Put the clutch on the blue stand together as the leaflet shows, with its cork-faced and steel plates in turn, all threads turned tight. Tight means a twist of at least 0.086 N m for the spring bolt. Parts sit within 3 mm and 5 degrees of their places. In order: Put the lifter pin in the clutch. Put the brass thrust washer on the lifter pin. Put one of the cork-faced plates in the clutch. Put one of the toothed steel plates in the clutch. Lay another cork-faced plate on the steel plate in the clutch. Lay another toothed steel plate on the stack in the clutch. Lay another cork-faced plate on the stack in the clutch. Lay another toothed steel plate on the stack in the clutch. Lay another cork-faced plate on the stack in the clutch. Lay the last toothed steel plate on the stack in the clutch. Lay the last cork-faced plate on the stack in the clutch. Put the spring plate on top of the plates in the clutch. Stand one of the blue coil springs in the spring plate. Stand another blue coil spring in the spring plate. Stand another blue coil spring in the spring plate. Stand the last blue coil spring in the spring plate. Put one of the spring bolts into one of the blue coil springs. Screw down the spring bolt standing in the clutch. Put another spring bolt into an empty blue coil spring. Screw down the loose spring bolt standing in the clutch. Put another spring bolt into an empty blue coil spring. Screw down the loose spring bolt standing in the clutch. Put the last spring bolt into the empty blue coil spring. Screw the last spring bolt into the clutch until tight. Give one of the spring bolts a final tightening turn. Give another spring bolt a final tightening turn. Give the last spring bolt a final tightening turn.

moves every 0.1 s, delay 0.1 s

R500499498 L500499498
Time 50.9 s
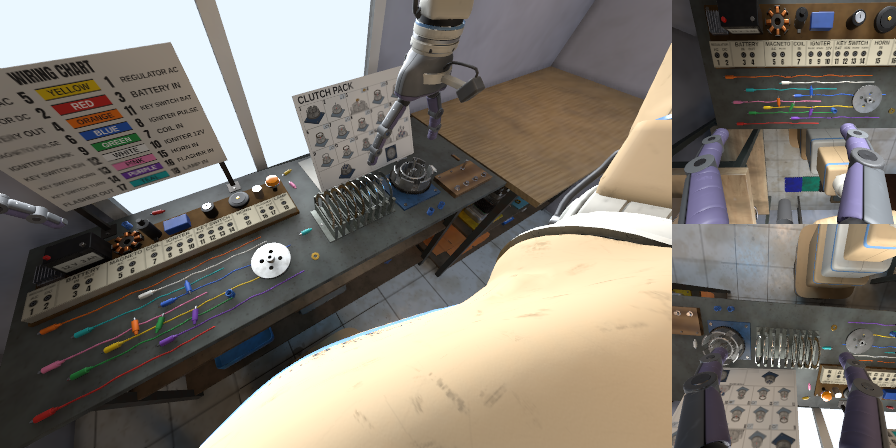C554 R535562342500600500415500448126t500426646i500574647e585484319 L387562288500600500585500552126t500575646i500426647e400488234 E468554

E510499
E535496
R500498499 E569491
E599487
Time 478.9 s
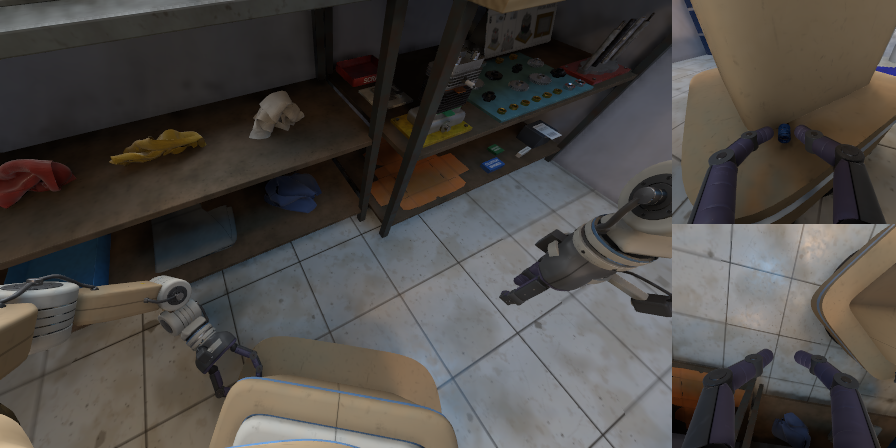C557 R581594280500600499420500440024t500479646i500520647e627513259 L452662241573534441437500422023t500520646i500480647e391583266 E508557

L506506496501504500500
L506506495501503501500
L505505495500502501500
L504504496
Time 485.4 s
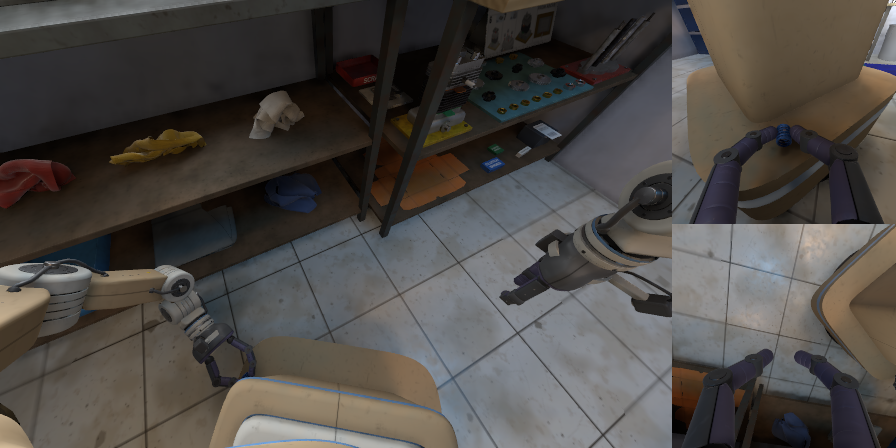C557 R581594280500600499420500440024t500479646i500520647e627513259 L447660246570535437433500426013t500515646i500485647e392581271 E508557

L492486505502501499500
L490487504505503499500
L487488504512506500500
L484489504518509500500
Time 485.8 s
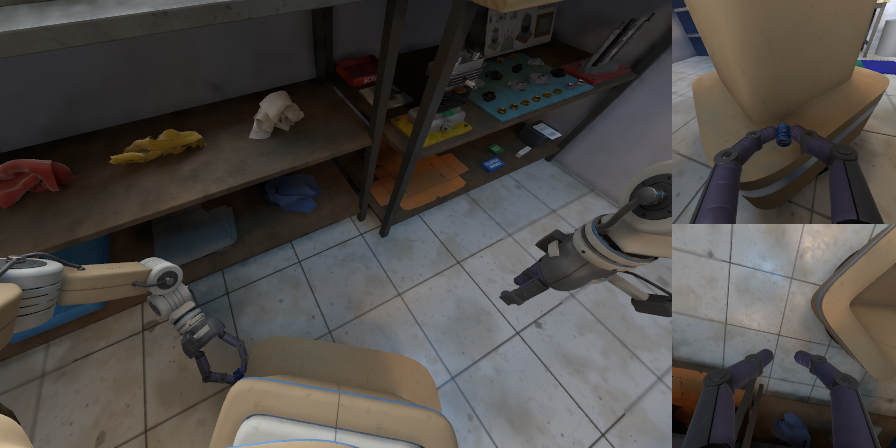C557 R581594280500600499420500440024t500479646i500520647e627513259 L443655248567540437430507429013t500515646i500485647e385574271 E508557

L483491504520510500500
L482492503521510500500
L482492503521510500500
L482492503521510500500
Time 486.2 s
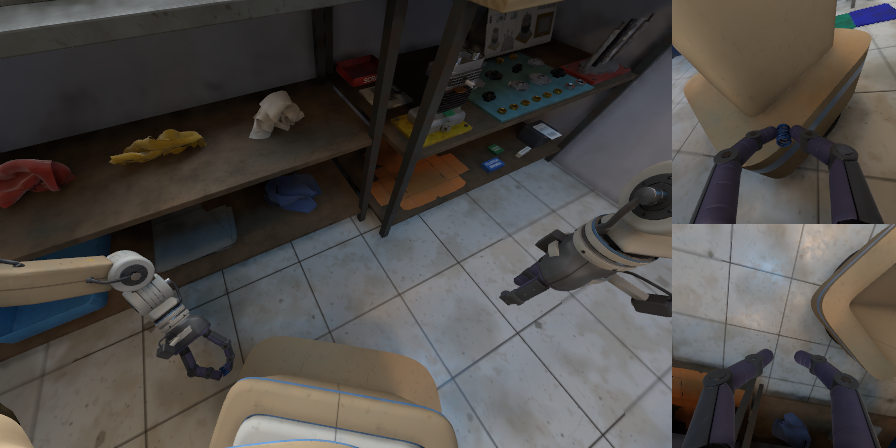C557 R581594280500600499420500440024t500479646i500520647e627513259 L435653250558559443420526446013t500515646i500485647e375564266 E508557

L481492503521511500500
L482492503521510500500
L481492503522510500500
L481492502521510500500
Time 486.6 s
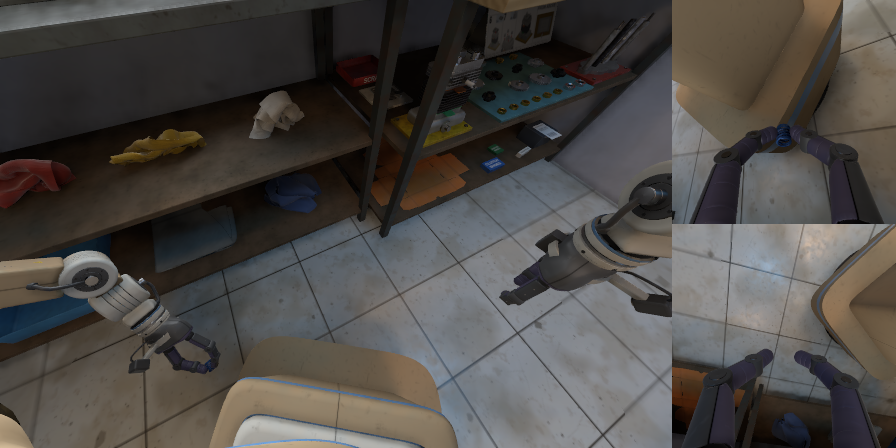C557 R581594280501600499420500440024t500479646i500520647e627513259 L427650251550575457413540469013t500515646i500485647e367553259 E508557

L482493502521510500500
L482493502521510500500
L482492502521510500500
L482492502521510500500
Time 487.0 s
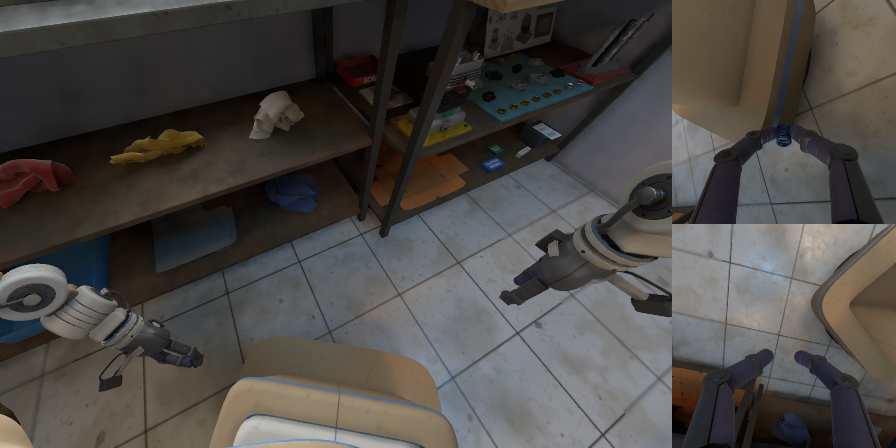C557 R581594280501600499420500440024t500479646i500520647e627513259 L419648253544586475411545496013t500515646i500485647e362542251 E508557

L482493501521510500500
L483493501521511500500
L485493502516516502500
L487494503511521504500
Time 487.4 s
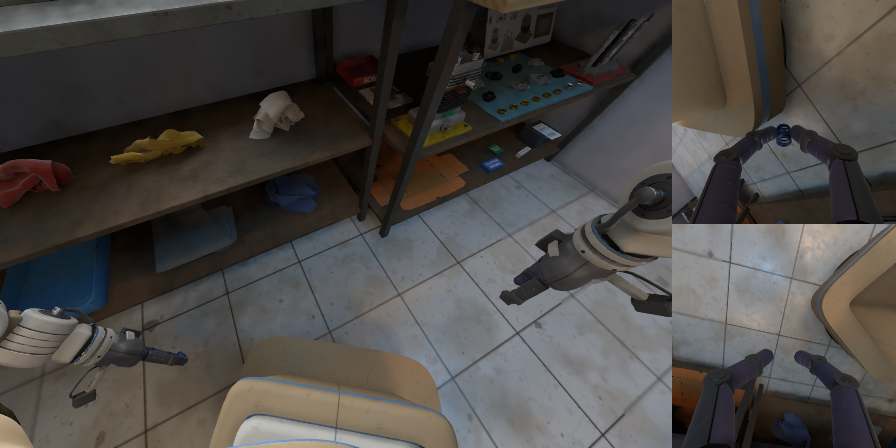C557 R581594280501600499420500440024t500479646i500520647e627513259 L411646255540591492412541525013t500515646i500485647e360533244 E508557

L489494502508523505500
L490494502506524505500
L490494502506524506500
L489494502506525506500
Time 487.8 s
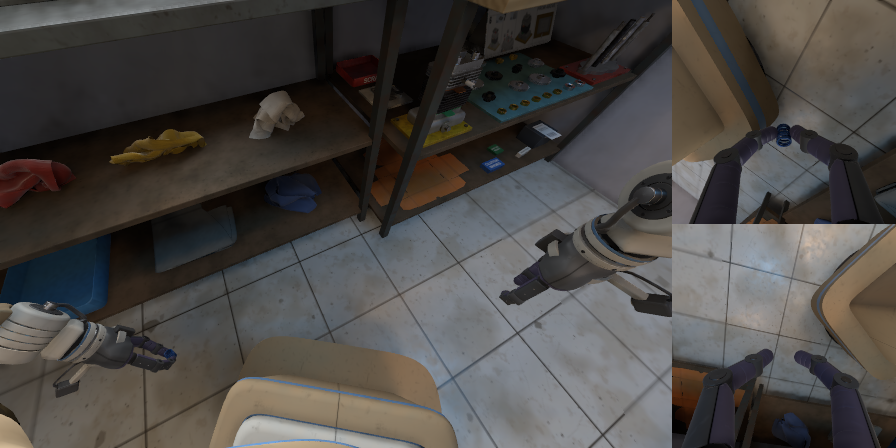C557 R581594280501600499420500440024t500479646i500520647e627513259 L407644256530595489425530558013t500515646i500485647e360531244 E508557

L489494502506525506500
L490494502506525506500
L491494502507524506500
L491494502507525506500
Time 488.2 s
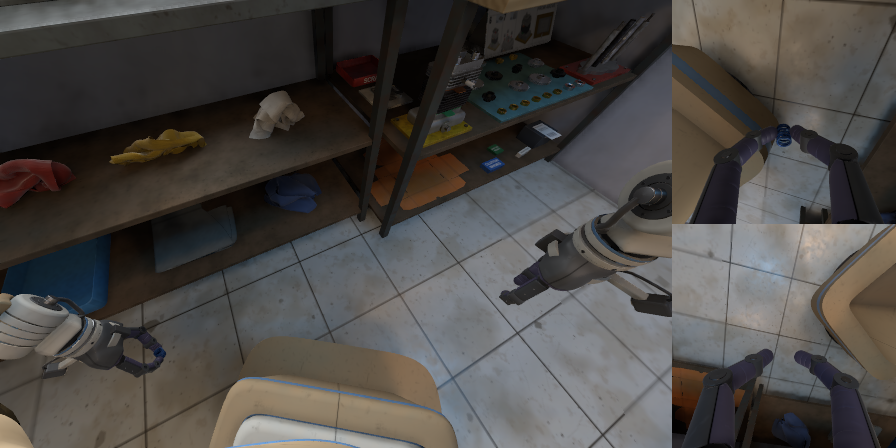C557 R581594280501600499420500440024t500479646i500520647e627513259 L402642257518598490450518585013t500515646i500485647e360530244 E508557

L491494501506524506500
L490494501506524506500
L490494501506525506500e499498495
L490494501506524506500
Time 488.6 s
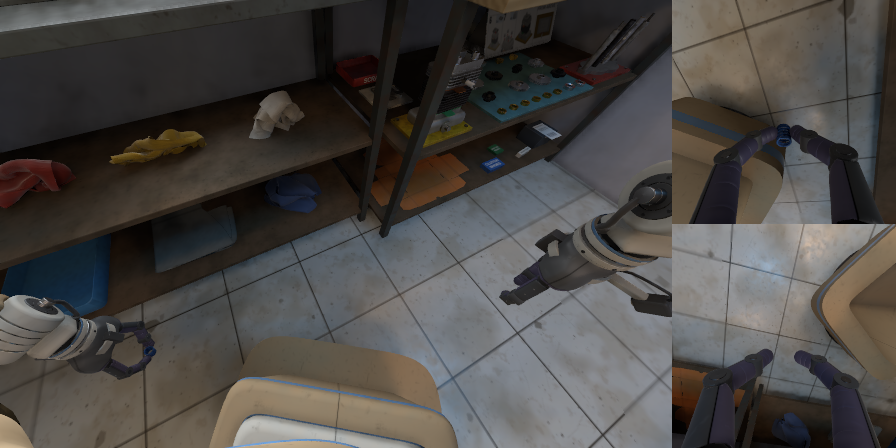C557 R581594280501600499420500440024t500479646i500520647e627513259 L397640258506600494483507598013t500515646i500485647e360528243 E508557

L492495501506520505500
L494496500504514504500
L497497500502508502500
hold
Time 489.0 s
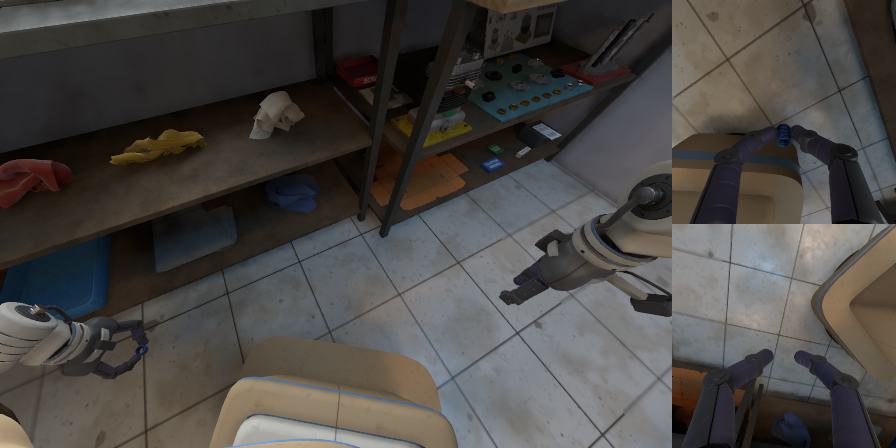C557 R581594280501600499420500440024t500479646i500520647e627513259 L394638258500600499504501600013t500515646i500485647e360527242 E508557

L500499499
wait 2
R500496499 L500496500
R500492499e499494499 L500492500501500500500e500494501
R501487500e499489498 L500487500e500489501
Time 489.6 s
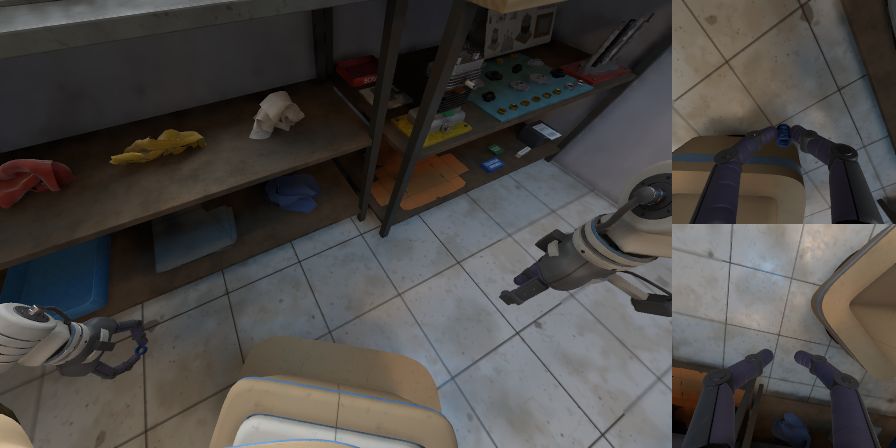C557 R581593280501600499420500440024t500479646i500520647e627512259 L394638259500600500505500600013t500515646i500485647e360526241 E508557

R501482500501500500500e498485498 L501483500e500486501
R500479499e498481497 L501479500e499483500
R500476499e497478497 L500476500e500481499
R500473499e497477496 L500473500500500500500e499478498
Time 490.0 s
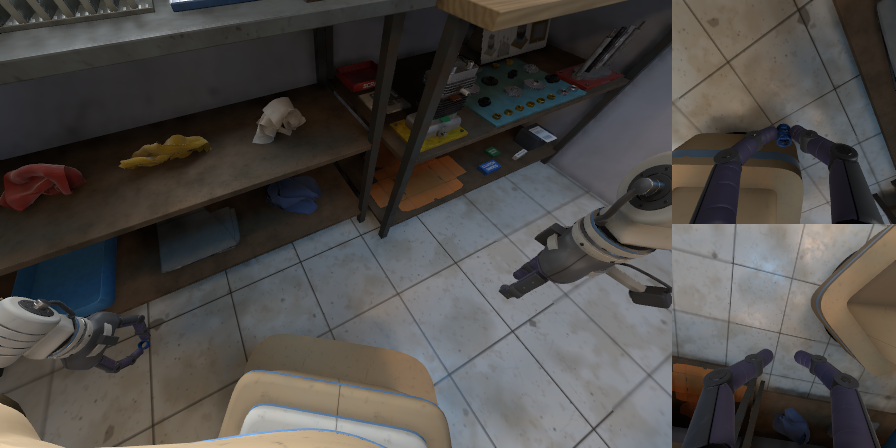C557 R581593283501600500420501440024t500479646i500520647e627513260 L395638261500600501505499600013t500515646i500485647e360527244 E508557

R500474499e498478497 L500474499e500479498
R500477499e498479497 L500477499e499482498
R500478500e498479497 L500478499e499483498
R500479500e498481498 L500479500e499484498
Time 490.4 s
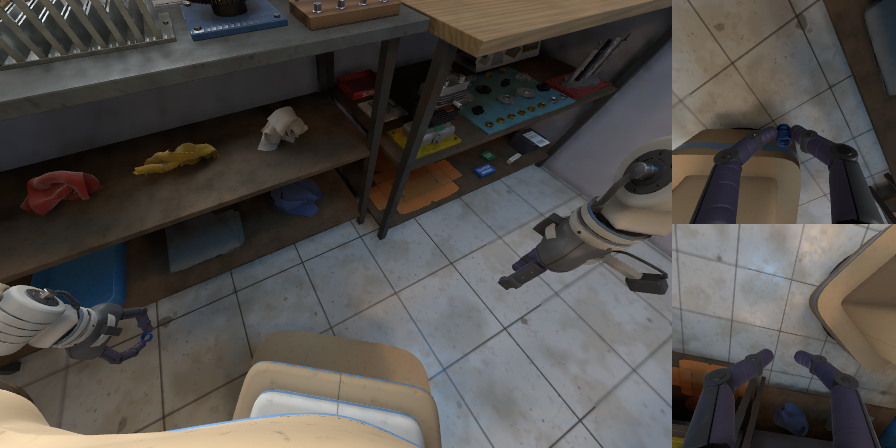C557 R582593287501600500420500440024t500479646i500520647e626512262 L395637265500600501505499600013t500515646i500485647e361526246 E508557

R501478499e498480497 L500478500e499483498
R501479499e498480497 L500479499e500483499
R500481499e498483498 L500481498e500485499
R500483499e498485499 L501483499e500487499
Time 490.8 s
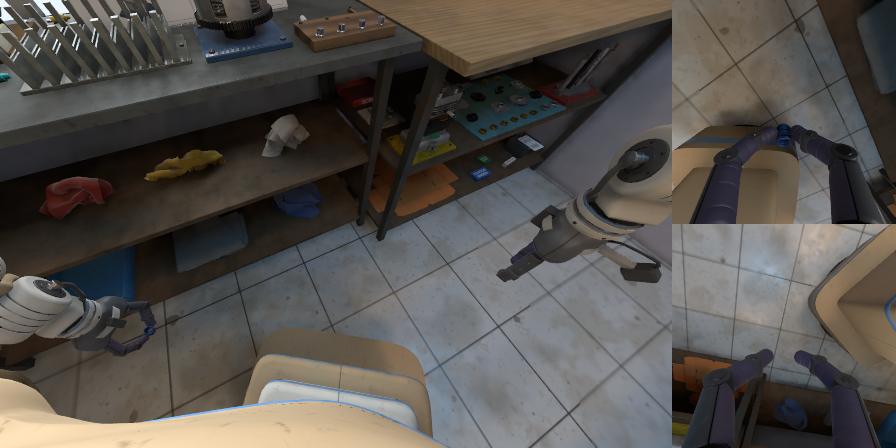C557 R582592289501600500420500440024t500479646i500520647e626513264 L396637268500600501505499600013t500515646i500485647e361528248 E508557

R500482499e498483499 L501482500t500495498i500505499e499487498
R500479499e498480498 L500479499e499484498
R501478499e498479498 L500477499e500482498
R501478499e498479498 L500477499e500482499
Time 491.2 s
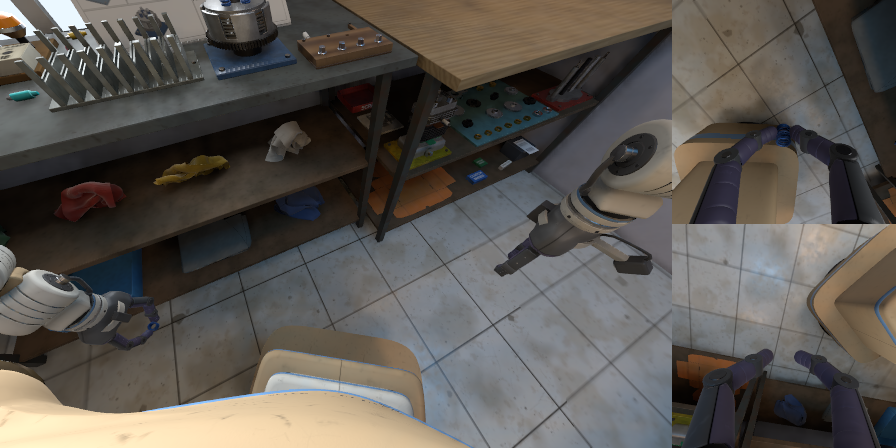C557 R582593292501600500420500440024t500479646i500520647e626514265 L396638271500600501505499600013t500514646i500485647e361530250 E508557

R500478499e497479498 L500477500e499482498
R500478499e498480498 L500478499e500483498
R500480499e498481499 L500480499e500484499
R500478499e498479498 L500478499e500482499
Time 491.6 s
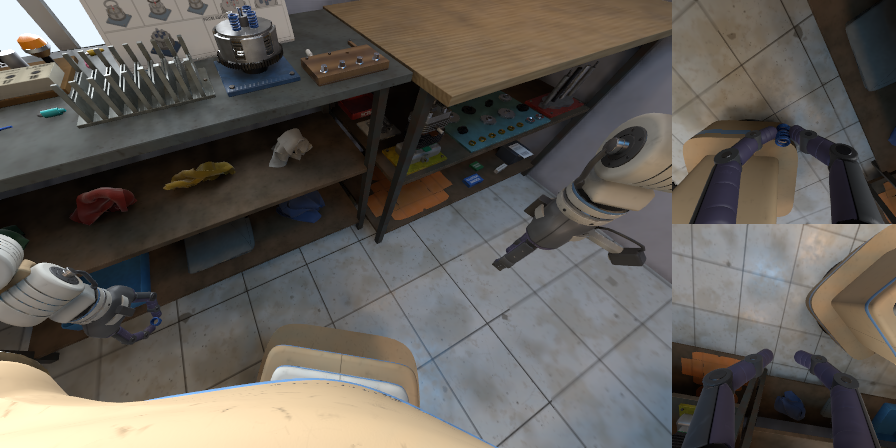C557 R583594295501600500420500440024t500479646i500520647e625513267 L396638274500600501505499600013t500514646i500484647e361530252 E508557

R501480499e498481498 L500479499e500484499
R501482499e498484499 L500481499e500486499
R501480499e498482499 L501480499e500485499
R500478499e498479499 L501478499e500483499
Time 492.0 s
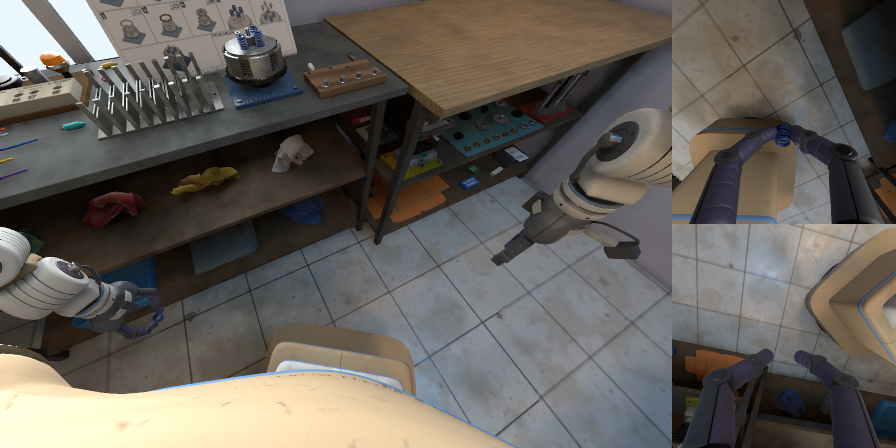C557 R583594297501600500420500440024t500479646i500520647e625514268 L397638276500600501505499600013t500514646i500484647e362532253 E508557

R500477499e497478499 L500476499e500481499
R500477500e497478499 L500476499e500481499
R501480499e498481499 L500479498e500484499
R501484499e498483500 L500483499499500500500e500487500
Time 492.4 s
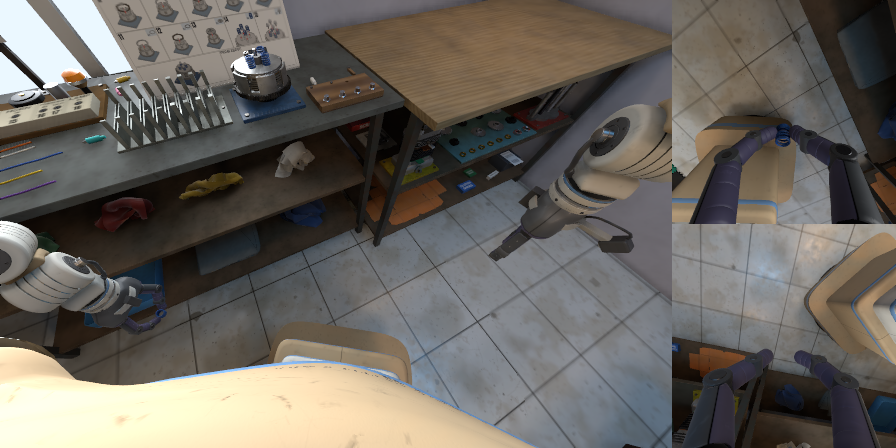C557 R583594300501600500420500440024t500479646i500520647e625515270 L397639278500600501505499600013t500514646i500484647e362533255 E508557

R501486499500500500500e498485501 L500486499t500497499i500506498e500489502
R500492499e498490501 L500491498
Re498496501
R501498499500500500500
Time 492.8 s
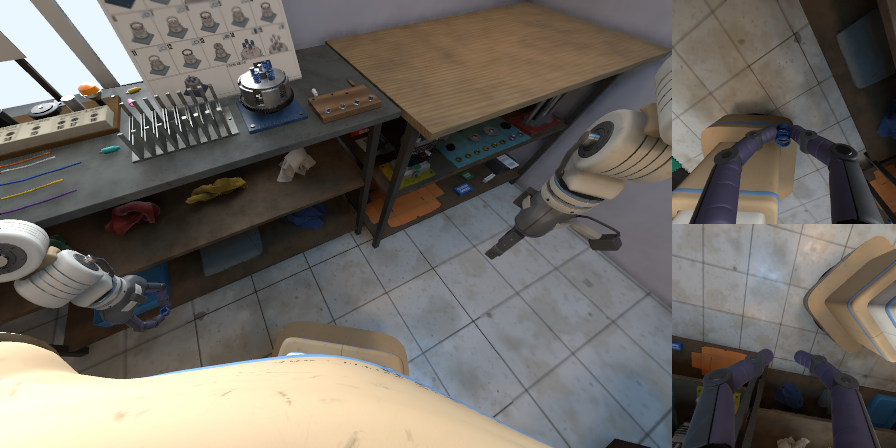C557 R584597301501600499420500440024t500479646i500520647e624516271 L397641279500600500505500600013t500514646i500485647e362536256 E508557

hold
hold
hold
R500498499
R500496499 L501496500
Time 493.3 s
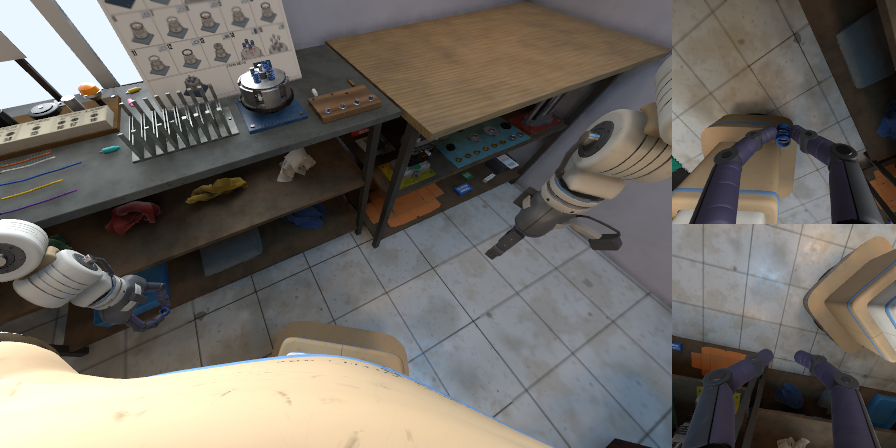C557 R584597301501600499420500440024t500479646i500520647e624516271 L397641279500600500505500600013t500514646i500485647e362536256 E508557

R500492499e499494500 L501492500e500495500
R501487499e499489500 L500487499e500490500
R501483499e499485499 L500483499e500486499
R501479498e499481499 L500479499e500483499
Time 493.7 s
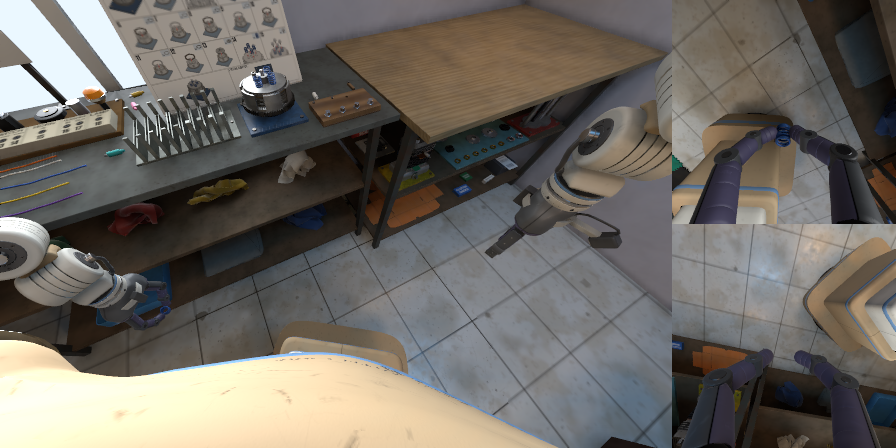C557 R584596302501600499420500440024t500479646i500520647e624516272 L397641281500600500505500600013t500514646i500485647e362536257 E508557

R500475499e498477498 L500475499e500479498
R500472499e498476498 L500472499e500478498
R501475499e498479499 L501474499e500480498
R501477499e499479499 L501476499e500481499
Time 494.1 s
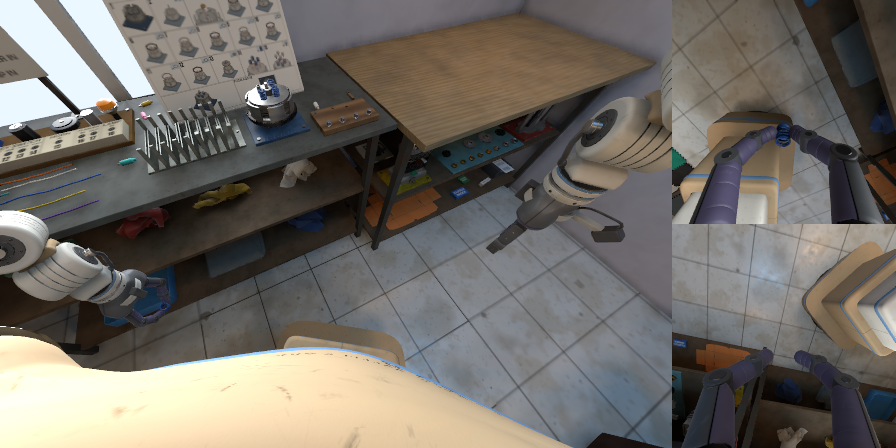C557 R584595304501600499420500440024t500479646i500520647e624515272 L398639282500600500505500600013t500514646i500485647e362535258 E508557

R500477499e498478499 L501477499e500481499
R500480499e498481499 L500480499e501483498
R501480499e499482499 L500480500e500484499
R501481499e499482500 L500480499e500484499
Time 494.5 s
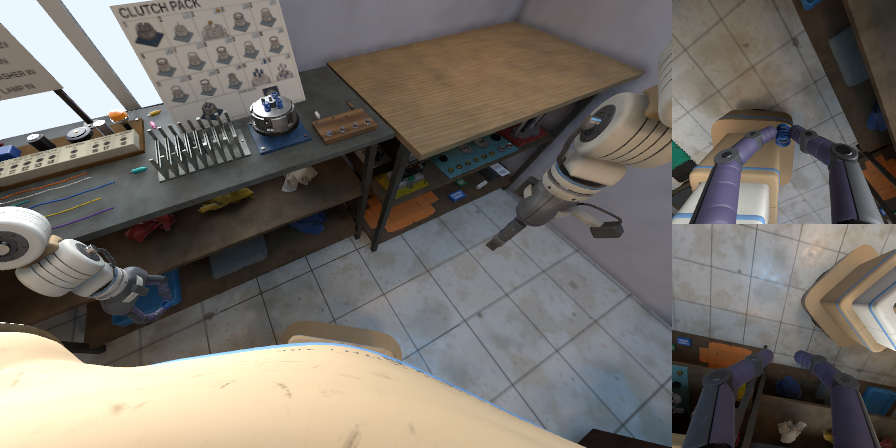C557 R584595305501600499420500440024t500479646i500520647e624515273 L398639284500600500505500600013t500514646i500485647e363536258 E508557

R501479499e499480500 L501479498e500483499
R500477499e498478500 L500476499e500481499
R500478499e498479500 L500478499i500507497e500481499
R500478499e499479500 L500478499e500481499
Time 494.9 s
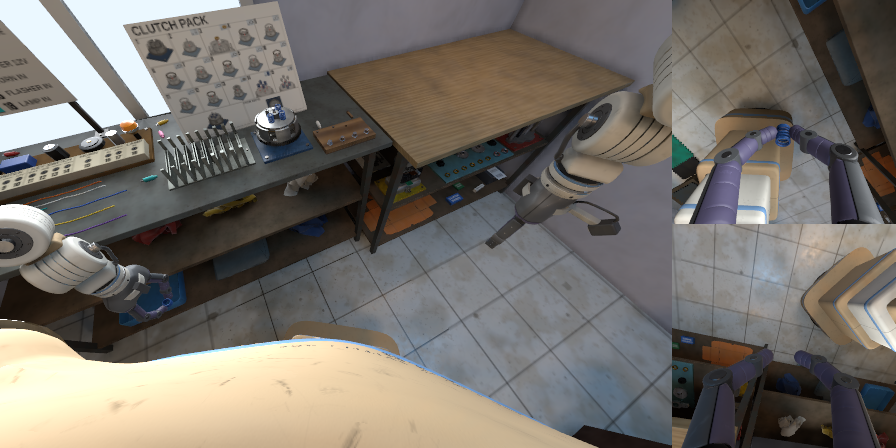C557 R584595306501600499420500440024t500479646i500520647e624515274 L398639285500600500505500600013t500514646i500485647e363537259 E508557

R501477499e499478499 L500476499e500480499
R501478499e499480499 L501477499e500482499
R501480499e499482500 L501480499e500484500
R500479499e499480500 L500479499e500482500
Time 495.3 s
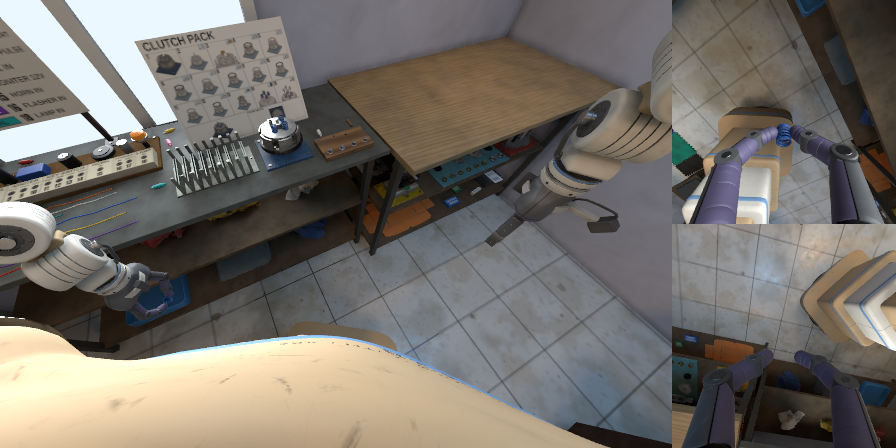C557 R585595307501600499420500440024t500479646i500520647e623516274 L398639285500600500505500600012t500514646i500485646e363538259 E508557

R500478499e499479500 L500477499e500481500
R501478498e499479500 L501477499e500481500
R501478498e499479500 L501477499e500481500
R501477499e499478500 L500477499e500480500
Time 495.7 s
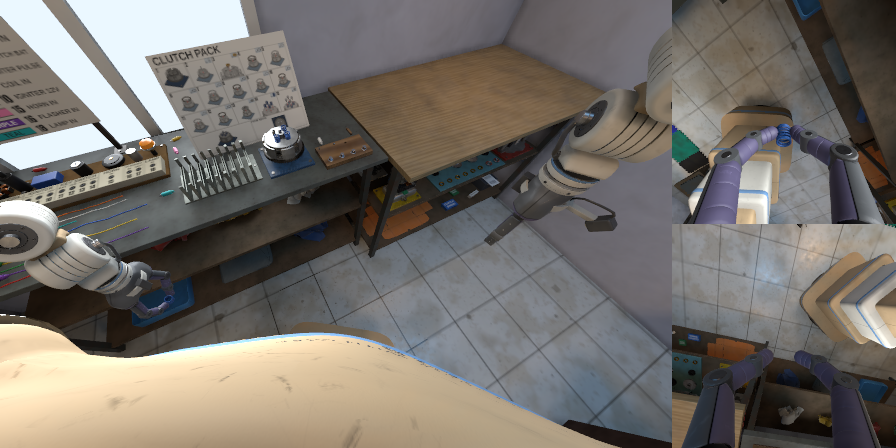C557 R585595308501600499420500440024t500479646i500520647e623515275 L398640286500600500505500600012t500514646i500485646e363538260 E508557

R500478499e499479500 L500478499e500481500
R500479499e499480501 L501479499e500482500
R501479499e499480501 L501478498e500482500
R501479499e499479500 L500478499e500481500
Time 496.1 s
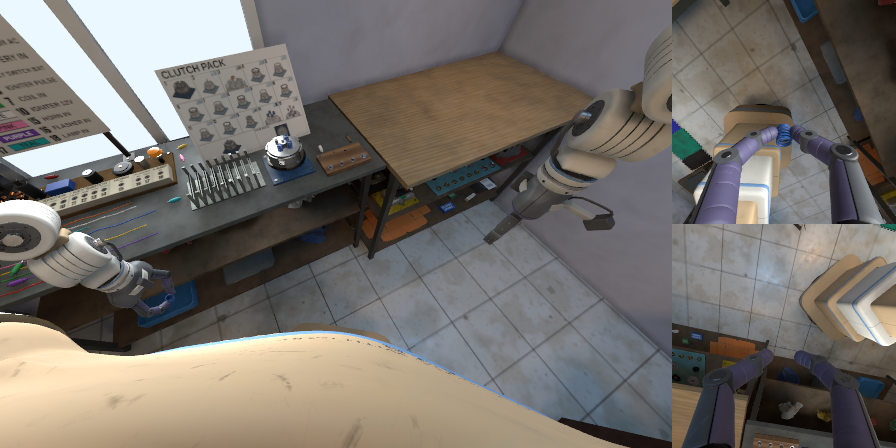C557 R585595308501600499420500440024t500479646i500520647e623515275 L398640287500600500505500600012t500514646i500485646e363538260 E508557

R501482498e499481501 L500481499e500484500
R501485498e499484501 L501485499e501487500
R501490499e499490501 L501490498e501492500
hold
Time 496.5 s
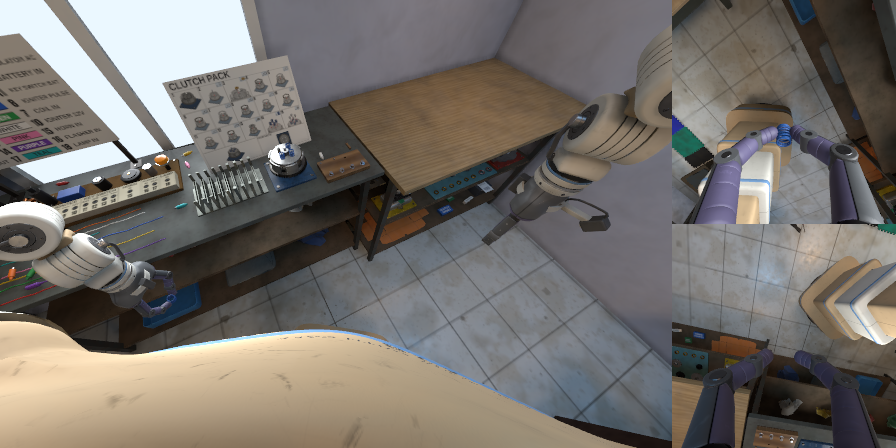C557 R585597309501600499420500440024t500479646i500520647e623516276 L398642287500600500505500600012t500515646i500485646e363540260 E508557

hold
hold
L500497499
hold
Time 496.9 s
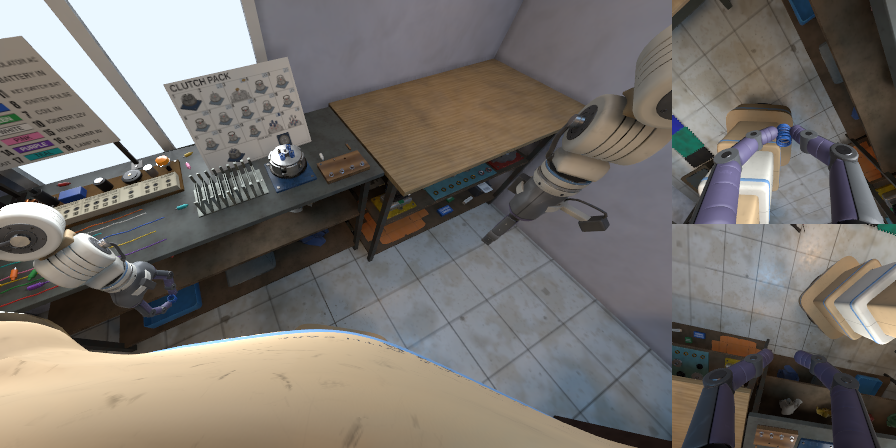C557 R585597309501600499420500440024t500479646i500520647e623516276 L398641287500600500505500600012t500515646i500485646e363539260 E508557

hold
L504493507
L509486516500501500500
L513481524
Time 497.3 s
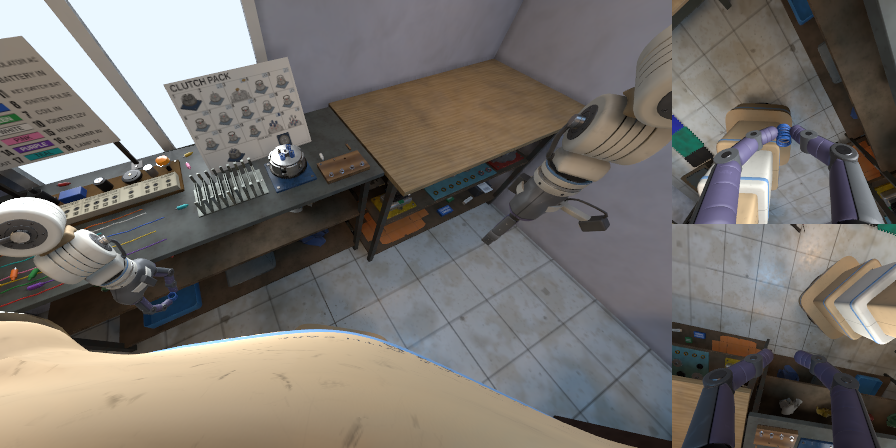C557 R585597309501600499420500440024t500479646i500520647e623516276 L400639291500600500506500600012t500515646i500485646e364542262 E508557

L516478527500501500500
L515479526500502501500e511515525
L513481523e509500527
L512482522e509492527
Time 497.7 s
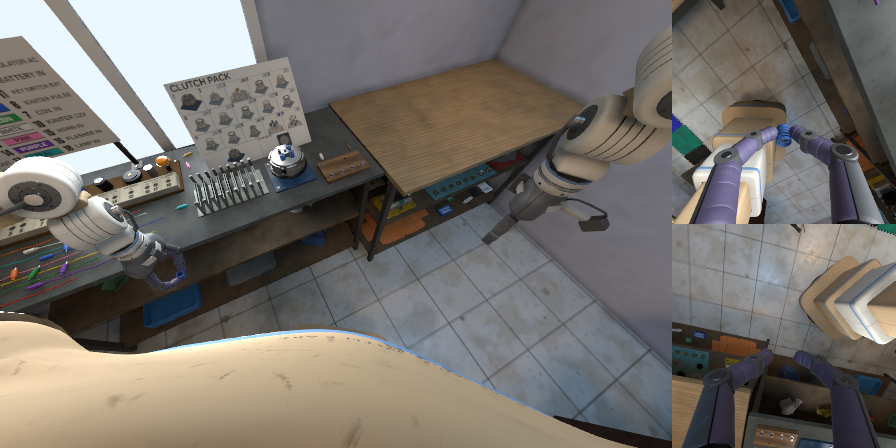C557 R585597309501600499420500440024t500479646i500520647e623516276 L406631302500600500508500600012t500515646i500485646e367547270 E508557

L514481523500501500500e511485530
L517480524500502500500e513483531
L520478525e516482532
L523477524500502501500e518480532
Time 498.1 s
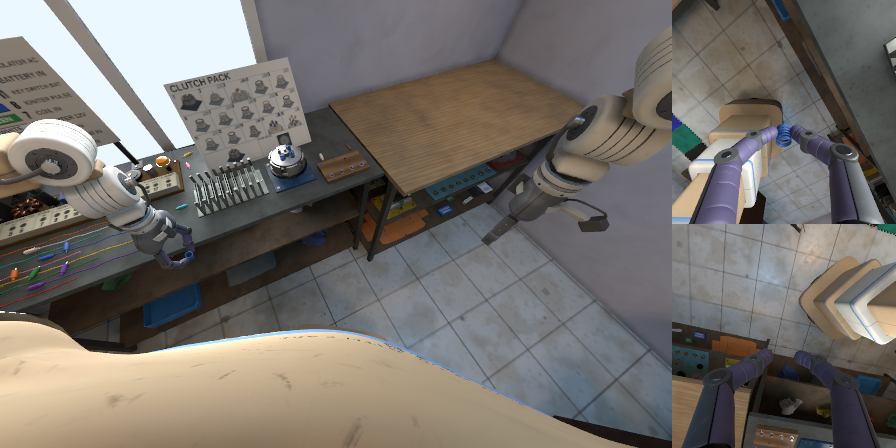C557 R585597309501600499420500440024t500479646i500520647e623516276 L413624312500600500510500600012t500515646i500485646e372540283 E508557

L526478521e520480530
L529478519501501500500e522480530
R500498498 L532479517500501500500e526480529
L534479515500501500500e529478528
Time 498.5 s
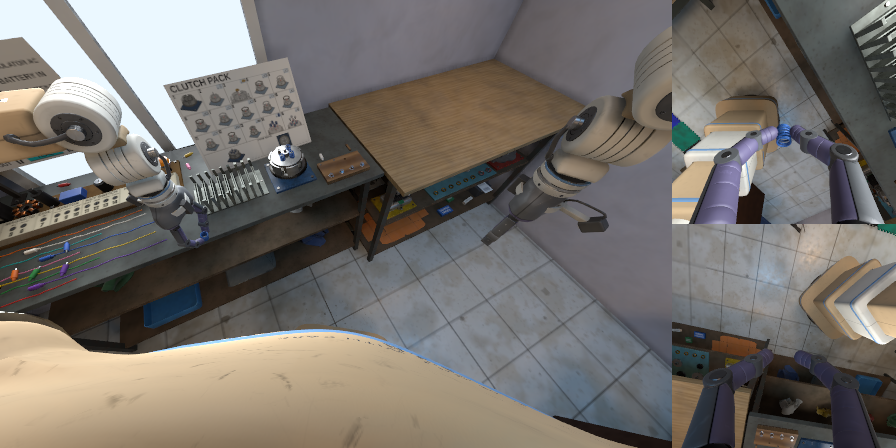C557 R585597309501600499420500440024t500479646i500520647e623516275 L423616320500600500511500599012t500515646i500485646e379534292 E508557

L534480514500501500500e530476525
L534480514e531474522
L530482512500501499500e530477517
L525485510e525480512
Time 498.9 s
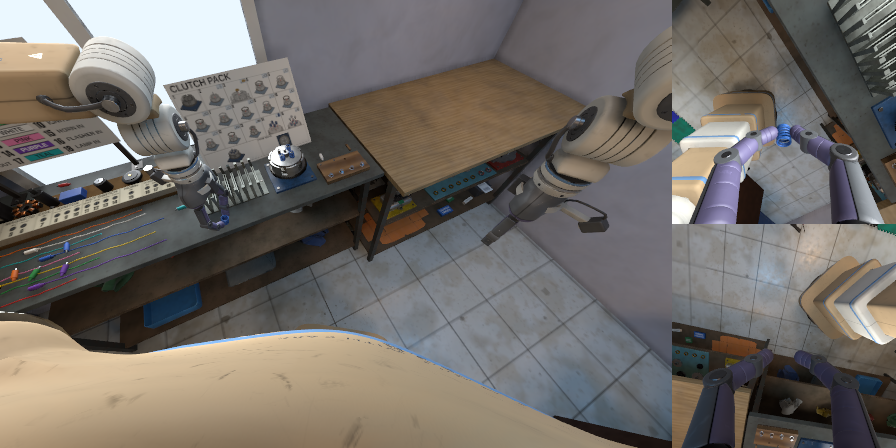C557 R585597308501600499420500440024t500479646i500520647e623516275 L438607327499600500513500599012t500515646i500485646e394521304 E508557

L516490506500501500500e517487508
hold
hold
L499499498
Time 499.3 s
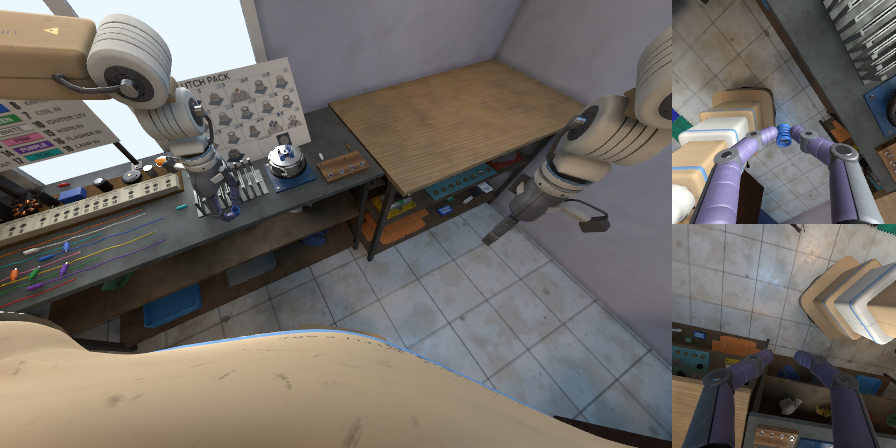C557 R585597308501600499420500440024t500479646i500520647e623516275 L442605329499600500514500599012t500515646i500485646e398517306 E508557

hold
B502501499
B507504498
B514508496
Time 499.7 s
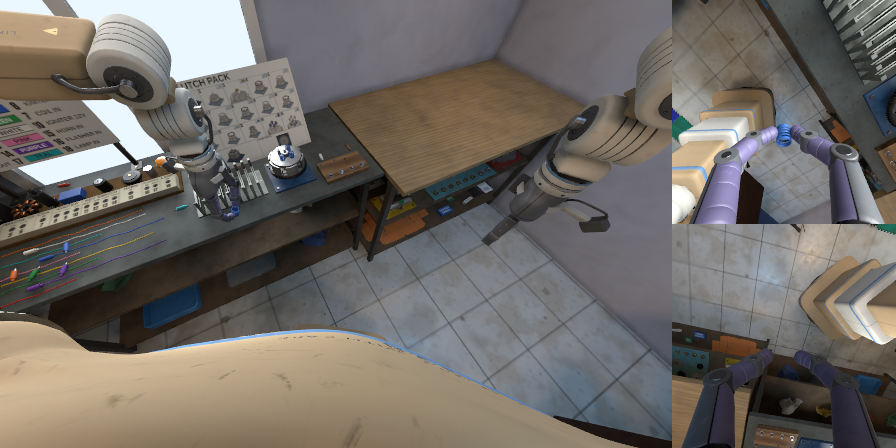C557 R585597309500600500420500440024t500479646i500520647e623516276 L442604329499600500514500599012t500515646i500485646e398518307 E508557

B521511495
B527514493
B533517491
B537520490
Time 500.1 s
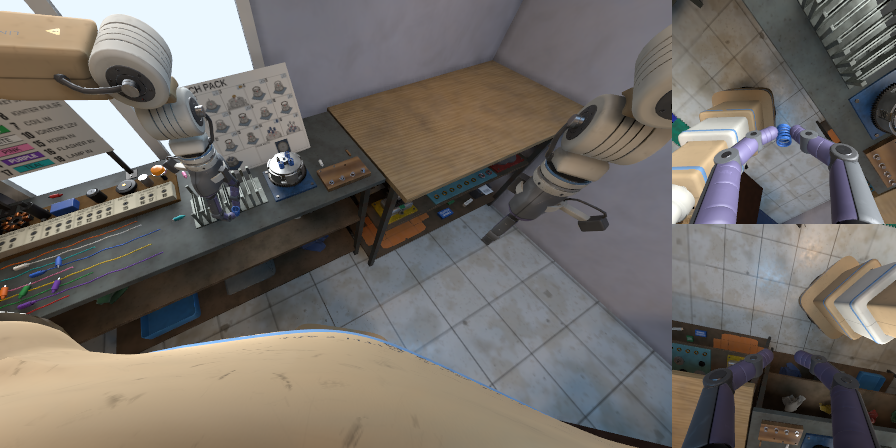C557 R585597309501600499420500440024t500479646i500520647e623516276 L442605329499600500514500599012t500515646i500485646e398518307 E508557

B539521490
B541522489
B542522489
B542522489
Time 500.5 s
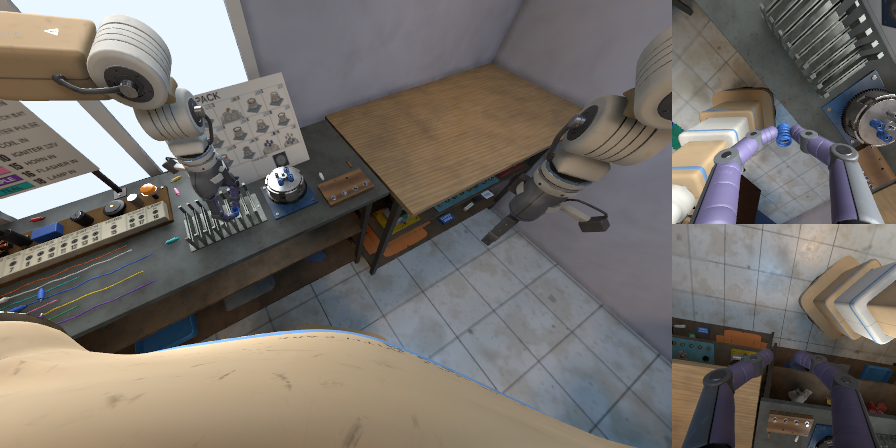C557 R585597309501600499420500440024t500479646i500520647e623516276 L442605329499600500514500599012t500515646i500485646e398517306 E508557

B539521489
B537520490
B533518491
B528515493
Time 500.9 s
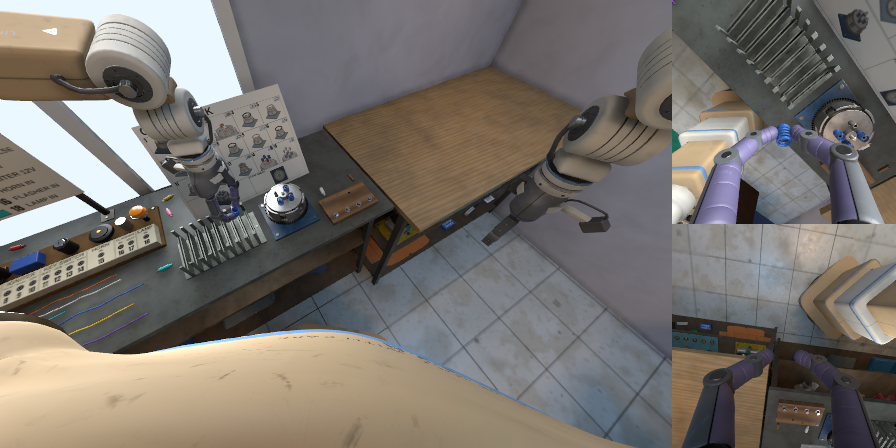C557 R585597308501600499420500440024t500479646i500520647e623516275 L442605328500600500514500599012t500515646i500485646e398517305 E508557

B521511494
L501498497501500500500 B516508496
L501498498 B509505498
hold
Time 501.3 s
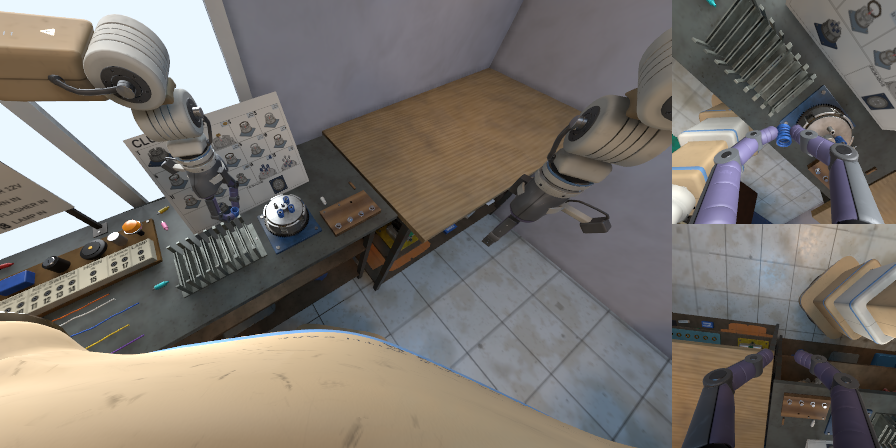C557 R585597308501600499420500440024t500479646i500520647e623516274 L442605328500600500514500599012t500515646i500485646e398517305 E508557

L501498498
hold
hold
hold
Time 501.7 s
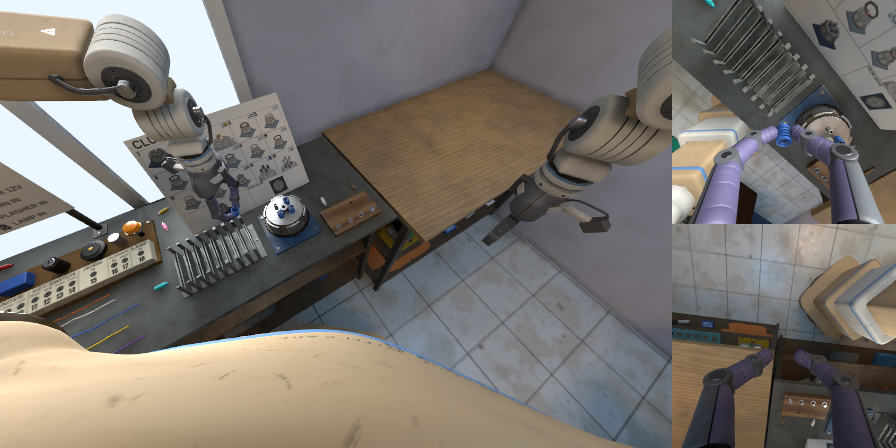C557 R585597308501600499420500440024t500479646i500520647e623516275 L442605329500600500514500599012t500515646i500485646e398517306 E508557

hold
hold
hold
L506504508499500496500
L512509519499500491500e505507504
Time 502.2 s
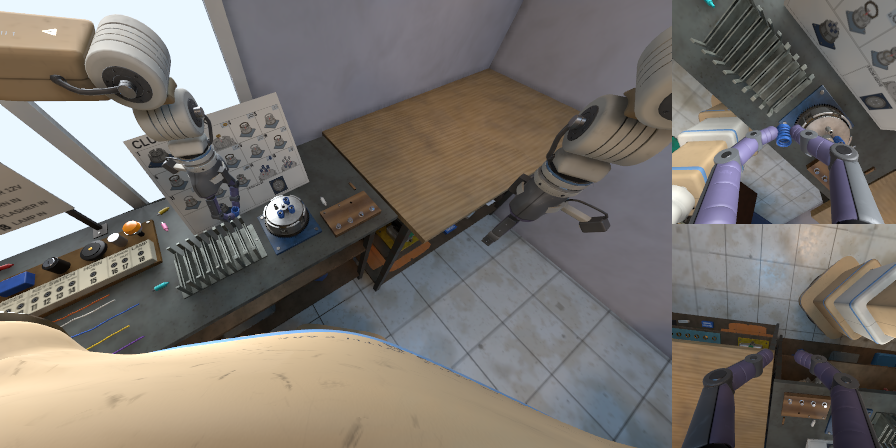C557 R585597308501600499420500440024t500479646i500520647e623516275 L443605329500600500514500599012t500515646i500485646e398518306 E508557

L519515530498500486500e506513506
L524520538498500482500e510522509
L523522538498500481500e511525510
L521521534499500482500
